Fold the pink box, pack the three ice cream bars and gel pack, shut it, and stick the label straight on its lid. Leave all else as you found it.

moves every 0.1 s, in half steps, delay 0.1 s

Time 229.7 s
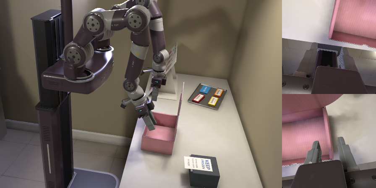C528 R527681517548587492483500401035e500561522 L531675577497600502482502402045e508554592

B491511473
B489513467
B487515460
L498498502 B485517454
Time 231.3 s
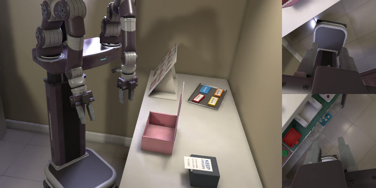C528 R451681520531587463423500436035e434561541 L492675563499600504423502436045e485554589

B474532417
B475532418
B475532419
B476531421
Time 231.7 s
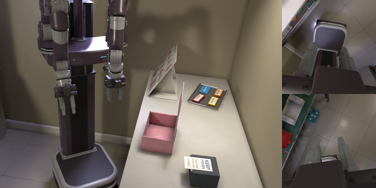C528 R427681534521587456410500457035e415561559 L477675565500600504409502458045e477554592

B477529424
B477528427
B478527431
B480525435
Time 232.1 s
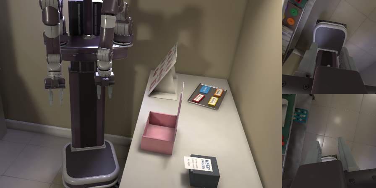C528 R408681552510587453402500479035e402561578 L465675570501600504402502480045e470554596

B481523439
B482521444
B484519450
B486517456
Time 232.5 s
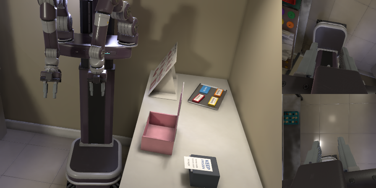C528 R396681569501587451400500498035e396561596 L456675576502600503400502499045e466554601

B488515462
B489512468
B491509475
B494507482
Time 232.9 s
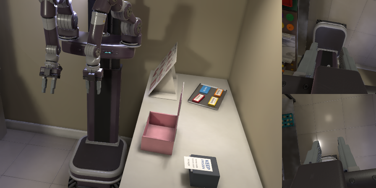C528 R391681581495587452401500510035e393561608 L450675581502600503401502511045e464554604

B496505488
hold
hold
hold
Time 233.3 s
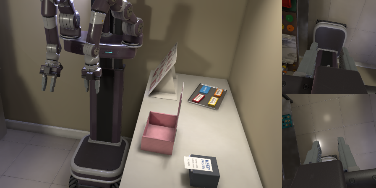C528 R389681585493587452401500514035e393561612 L449675583502600503401502515045e463554606

hold
hold
hold
R502502502 L502502502
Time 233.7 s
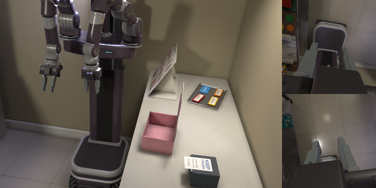C528 R389681585493587452401500514035e393561612 L449675583502600503401502515045e463554606

R502514502e500516500 L502514502e500518498
R502530500e500532500 L502532500e500534500
R500542500e500544500 L502544500e500544498
R500544502e498546498 L500544502e498546498
